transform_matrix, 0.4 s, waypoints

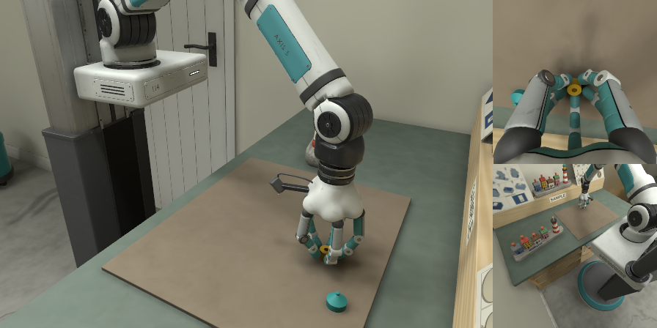R 655 -230 849, 0 0 -100, 73 68 0, 27, tips 0 -20 147, 20 -6 147, 13 18 147, -13 18 147, -21 -7 147. Base. Camera 742 -788 1292, -36 82 -44, 91 41 1
matrix: -0.680 0.733 -0.001 0.655 0.733 0.680 0.002 -0.230 0.002 0.000 -1.000 0.849; gripper: 0.027; thumb: 0.000 -0.020 0.147; index: 0.020 -0.006 0.147; middle: 0.013 0.018 0.147; ring: -0.013 0.018 0.147; little: -0.021 -0.007 0.147
base: 0.000 0.000 0.000

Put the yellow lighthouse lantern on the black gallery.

matrix: -0.680 0.733 0.001 0.654 0.733 0.680 0.001 -0.229 0.000 0.001 -1.000 0.845; gripper: 0.006; thumb: 0.000 -0.017 0.146; index: 0.013 -0.004 0.147; middle: 0.010 0.013 0.147; ring: -0.010 0.014 0.147; little: -0.014 -0.004 0.147
